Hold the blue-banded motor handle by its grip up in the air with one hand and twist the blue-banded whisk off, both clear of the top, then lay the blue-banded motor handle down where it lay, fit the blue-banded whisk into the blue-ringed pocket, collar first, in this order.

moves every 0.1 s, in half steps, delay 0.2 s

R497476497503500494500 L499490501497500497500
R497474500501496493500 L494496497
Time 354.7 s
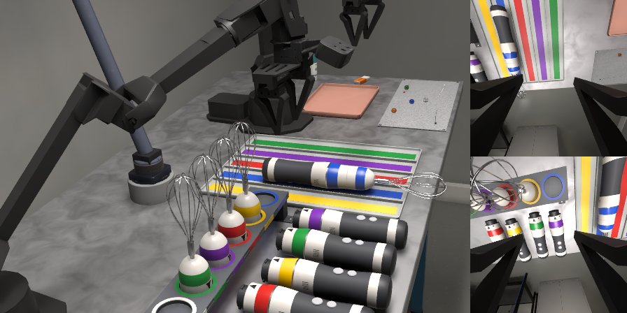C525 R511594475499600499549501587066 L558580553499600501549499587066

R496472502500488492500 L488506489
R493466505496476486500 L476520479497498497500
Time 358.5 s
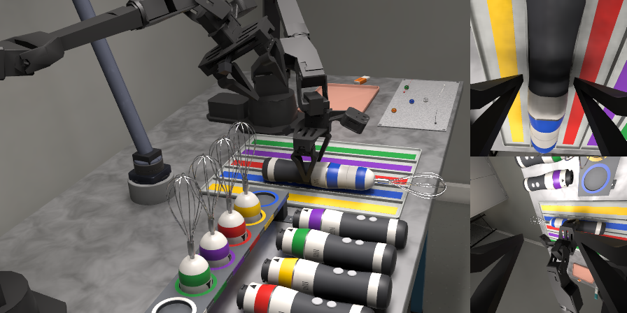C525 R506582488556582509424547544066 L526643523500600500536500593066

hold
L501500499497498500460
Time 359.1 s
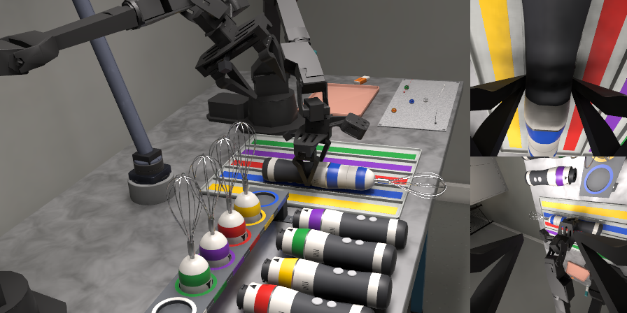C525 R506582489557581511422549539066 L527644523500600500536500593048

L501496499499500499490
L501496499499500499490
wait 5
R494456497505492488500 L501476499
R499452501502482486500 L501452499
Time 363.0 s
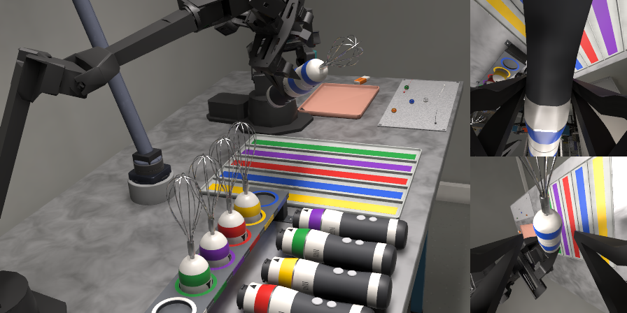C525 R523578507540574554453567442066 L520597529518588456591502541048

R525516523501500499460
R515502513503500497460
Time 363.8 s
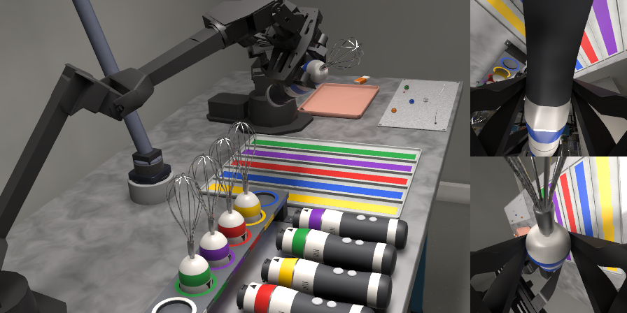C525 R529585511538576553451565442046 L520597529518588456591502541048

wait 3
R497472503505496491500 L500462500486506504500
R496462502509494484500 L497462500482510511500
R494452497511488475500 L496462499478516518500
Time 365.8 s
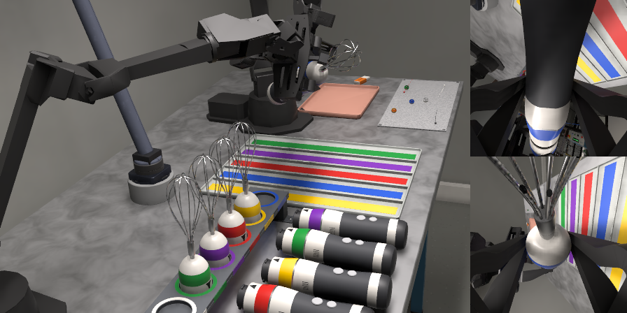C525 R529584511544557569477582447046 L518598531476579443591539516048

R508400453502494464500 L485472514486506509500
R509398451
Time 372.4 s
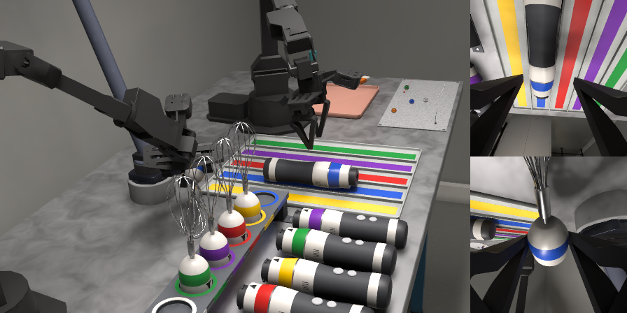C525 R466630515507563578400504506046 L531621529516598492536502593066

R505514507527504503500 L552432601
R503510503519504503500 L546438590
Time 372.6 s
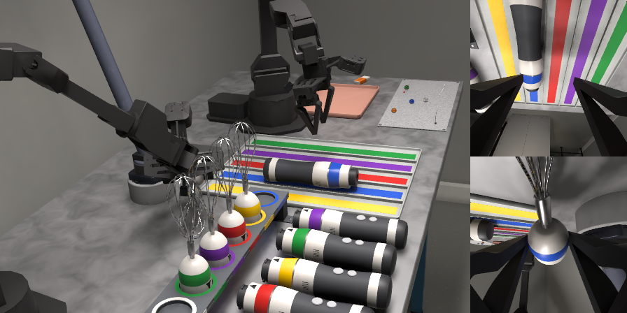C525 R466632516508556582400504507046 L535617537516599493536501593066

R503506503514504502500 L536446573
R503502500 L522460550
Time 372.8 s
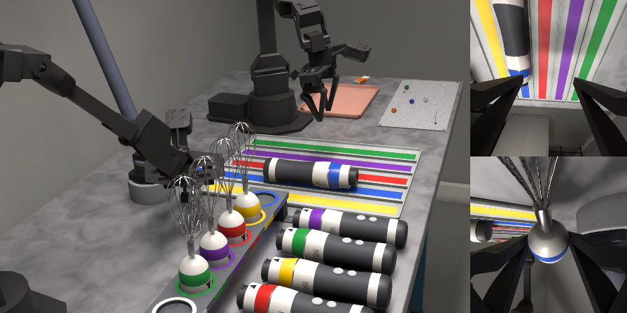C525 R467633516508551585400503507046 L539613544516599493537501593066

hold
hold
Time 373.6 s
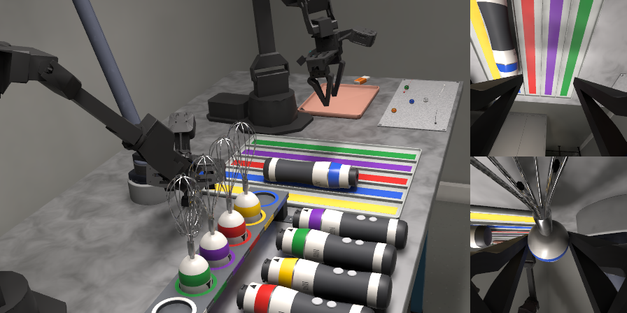C525 R468634517505556583400498507046 L541610550516599493536501593066

R549444550456482492500
R549446550453482492500
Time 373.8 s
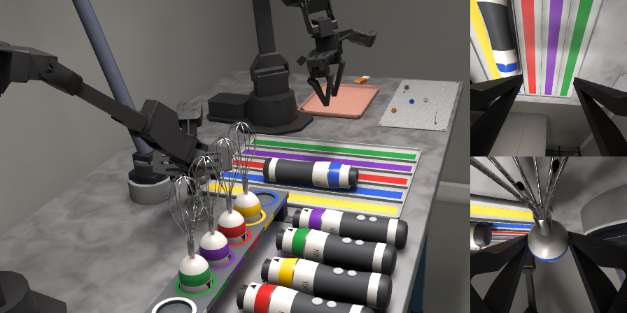C525 R470631521501565576400498504046 L541610550516599493536501593066

R549448550452480494500
R549448547452482494500
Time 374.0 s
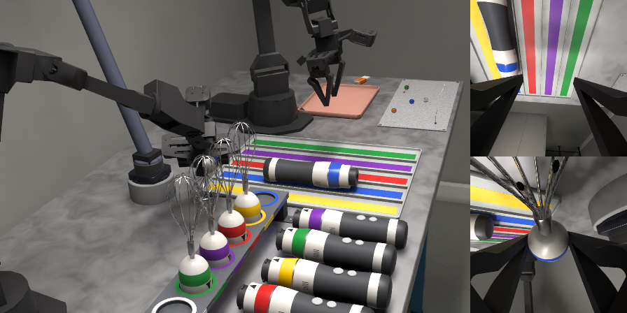C525 R474628524498574568400498500046 L541610550516599493536501593066

R550450540452482494500
R552456520450484493500
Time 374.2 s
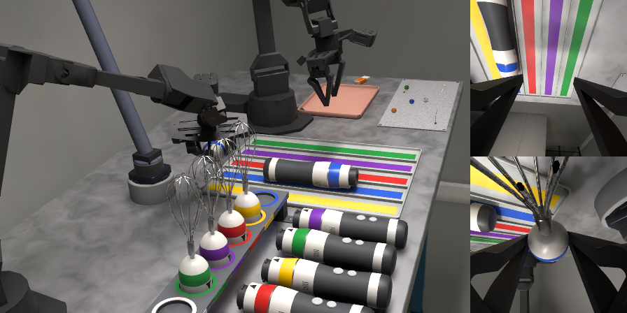C525 R477625528495582557400497495046 L541610550516599493536501593066

R558464496451486491500
R563472463451490488500
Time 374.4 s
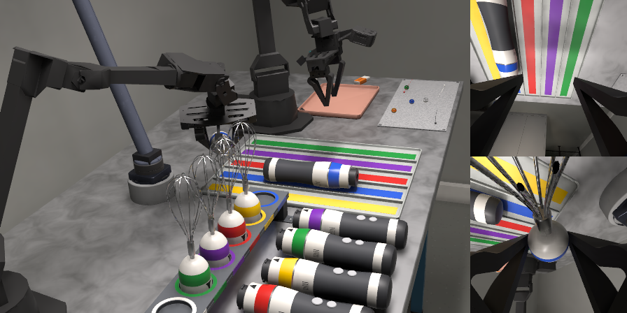C525 R481622530494589545400497491046 L541610550516599493536501593066

R567480434453492487500
R573486413453494487500
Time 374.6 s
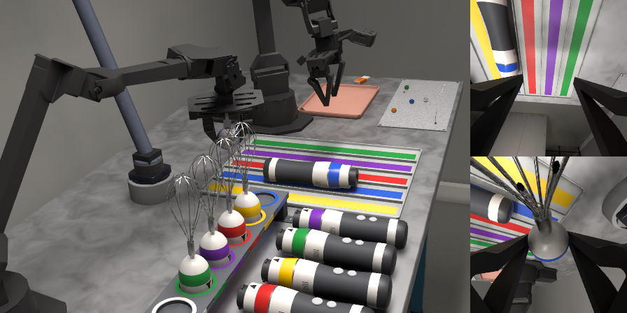C525 R485621528494595532401498488046 L541610550516599493536501593066

R578492398452496484500
R581494393452496484500
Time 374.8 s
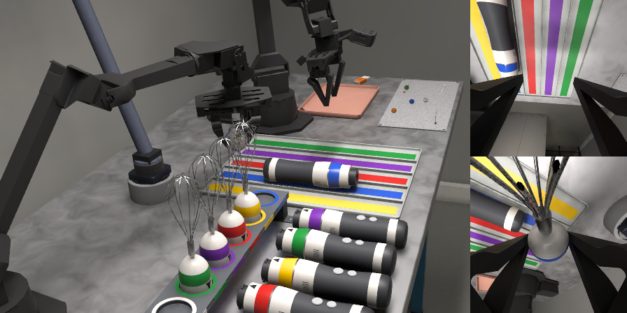C525 R490621522496598518401498486046 L541610550516599493536501593066

R577492394452496484500
R566490400452496484500
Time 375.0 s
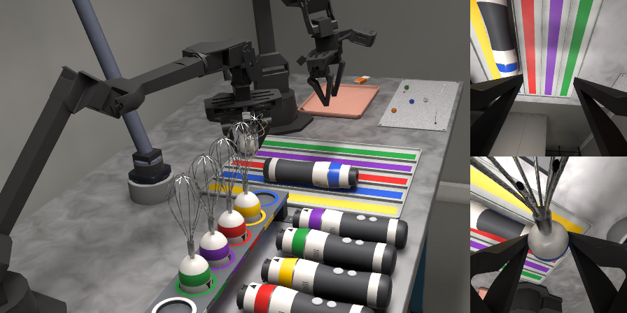C525 R496622514499600505401500484046 L541610550516599493536501593066

R551488408452498484500
R530484422453502487500
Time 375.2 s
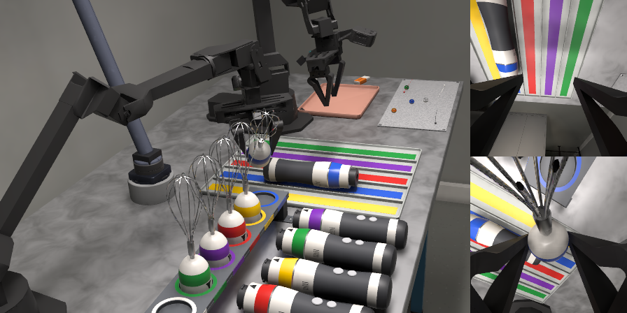C525 R501623506502600491401501483046 L541610550516599493536501593066

R511480434453504487500
R497478446451506488500
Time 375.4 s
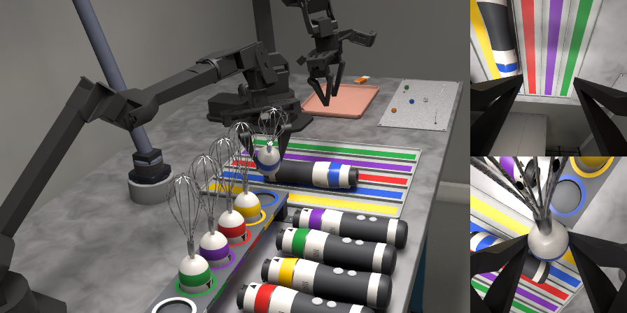C525 R504623499505597478402501483046 L541610550516599493536501593066

R486478455451504488500
R482480457451506488500
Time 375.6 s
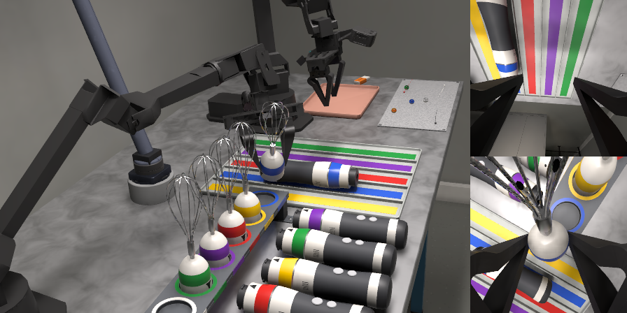C525 R504623494507593465401501484046 L541610550516599493536501593066

R481478458451506488500
R482480460456506490500
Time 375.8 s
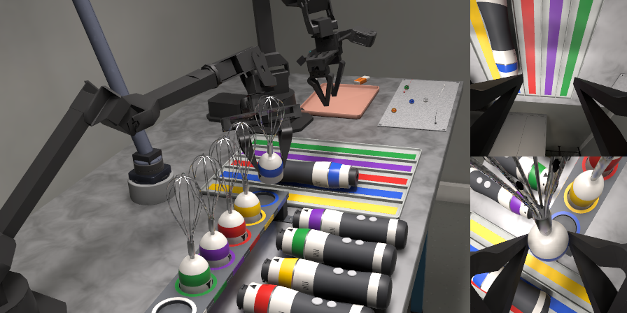C525 R503622490509588453401502485046 L541610550516599493536501593066

R484484464460506491500
R489486474471504493500
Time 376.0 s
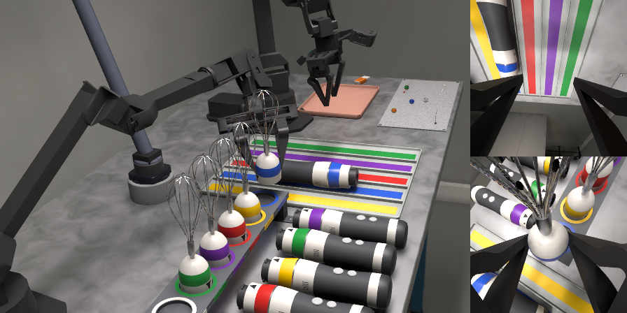C525 R501621487510581442401502486046 L541610550516599493536501593066

R492488482480502495500
hold
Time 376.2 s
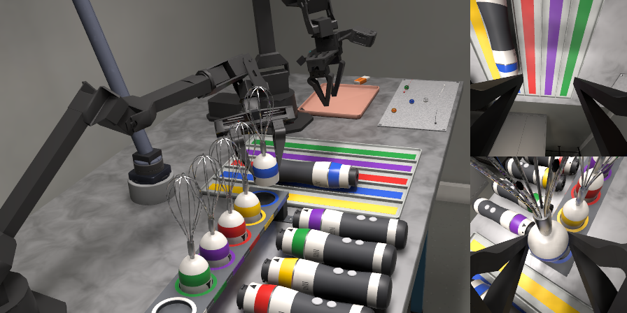C525 R500621485510575435401503487046 L541610550516599493536501593066

R497490494
hold
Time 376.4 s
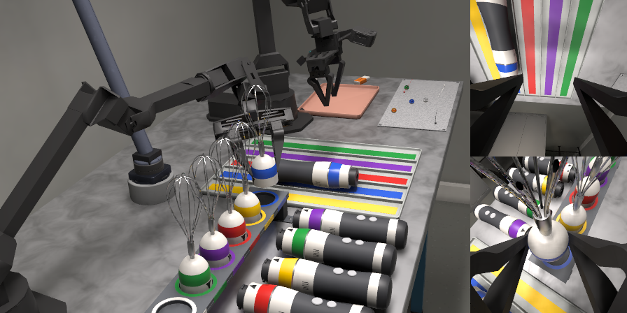C525 R500621484510573432401503487046 L541610550516599493536501593066

hold
R496504504500500500500
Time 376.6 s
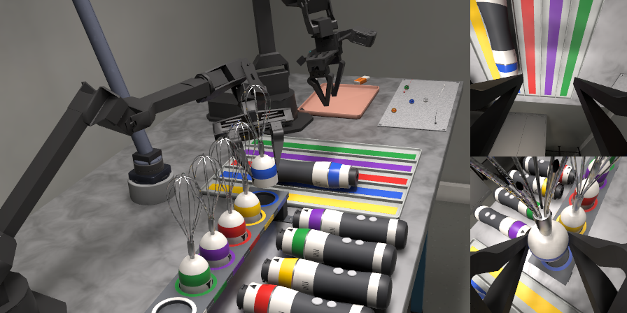C525 R500621484510572432401502487046 L541610550516599493536501593066

R493520507500500503500
R492534512502500504500
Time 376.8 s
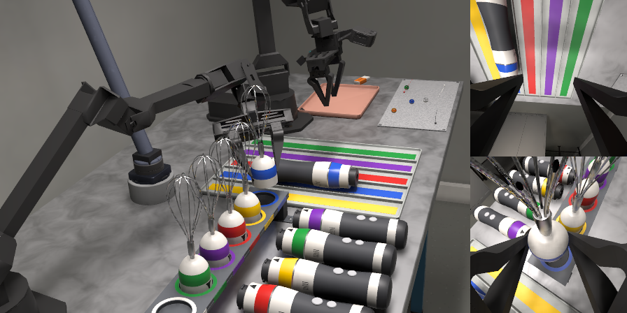C525 R500621484510572432401502487046 L541610550516599493536501593066

R491538513503500506500
R492530512
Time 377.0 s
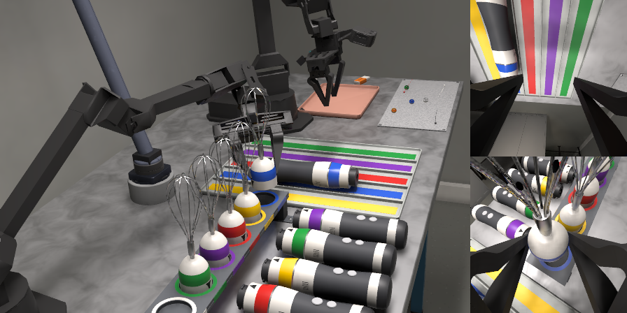C525 R499624484509572432401501488046 L541610550516599493536501593066

R495518509
R497508506501500501500
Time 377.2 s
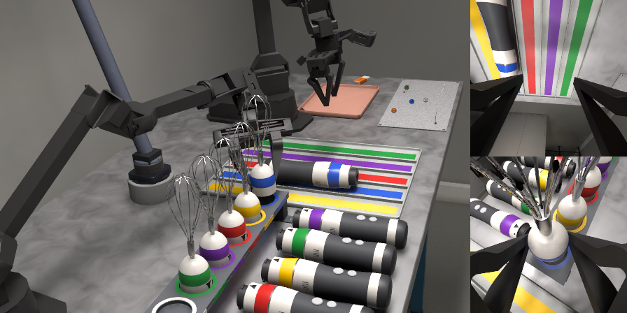C525 R499627485508573432401499488046 L541610550516599493536501593066

hold
hold
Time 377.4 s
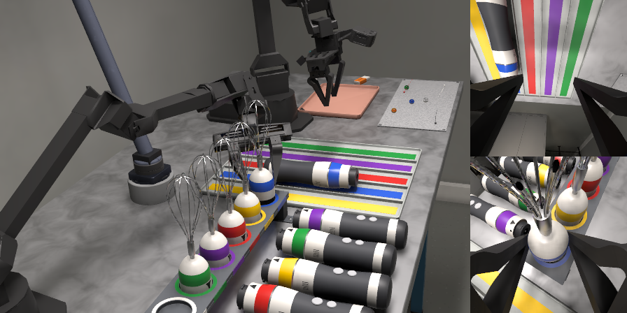C525 R498629485507573432401498488046 L541610550516599493536501593066

hold
R501480501504500496500
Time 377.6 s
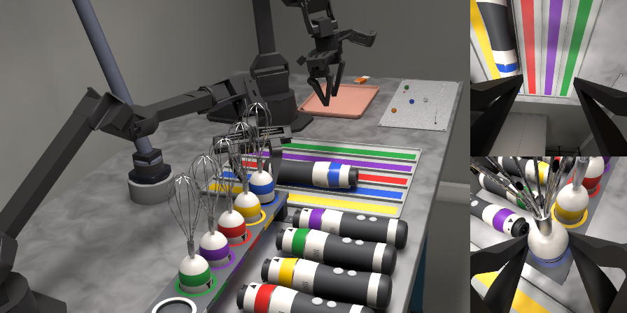C525 R498630485506573432401497488046 L541610550516599493536501593066

R501474501
R501468501505500494500
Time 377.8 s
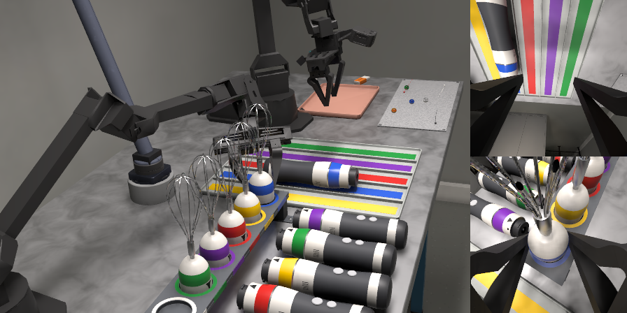C525 R498630485506573432401497488046 L541610550516599493536501593066

R503464500507500493500
R503466500
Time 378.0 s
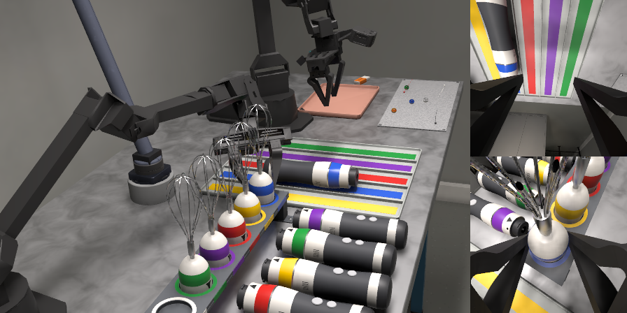C525 R498630485506573432401497488046 L541610550516599493536501593066

R504468501
R504468501
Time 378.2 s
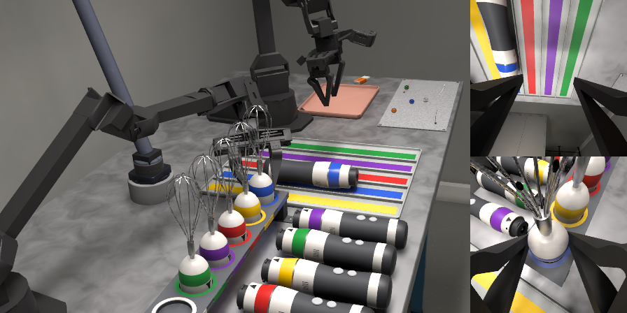C525 R498631485506573432401497488046 L541610550516599493536501593066

R504470501
hold
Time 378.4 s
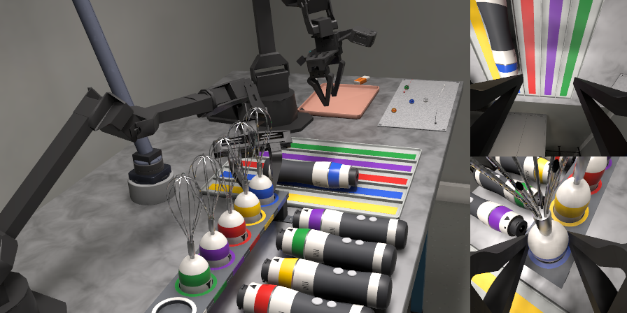C525 R498631485506573432401497488046 L541610550516599493536501593066

hold
R503476503504500496500
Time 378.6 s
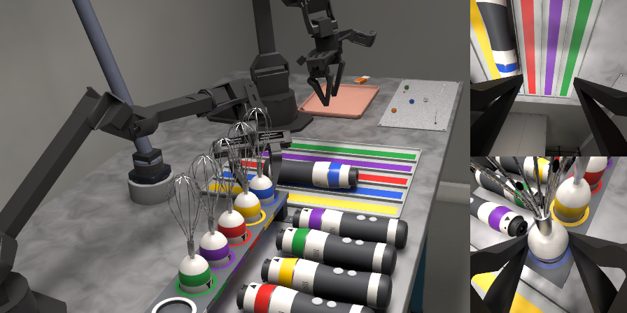C525 R498631485507573432401498488046 L541610550516599493536501593066

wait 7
R503476503504500496512
hold
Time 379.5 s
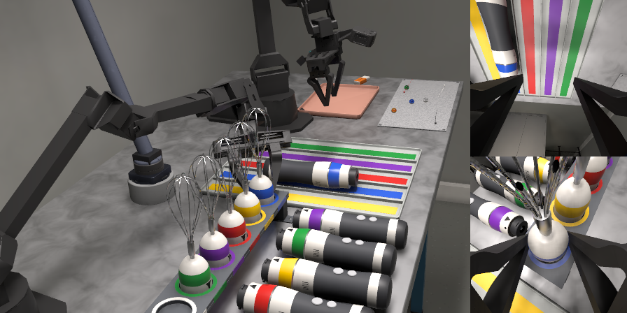C525 R498631485507573432401498488046 L541610550516599493536501593066

hold
hold
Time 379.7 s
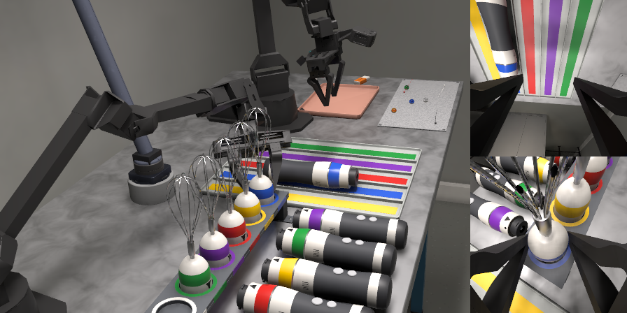C525 R498631485507573432401498488055 L541610550516599493536501593066

hold
R503472508508500497500
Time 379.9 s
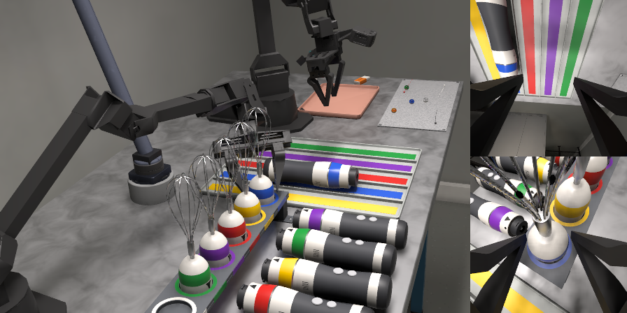C525 R498631485507573432401498488058 L541610550516599493536501593066

R504468520515498495500
R503468535523498499500
R501472552531496501500
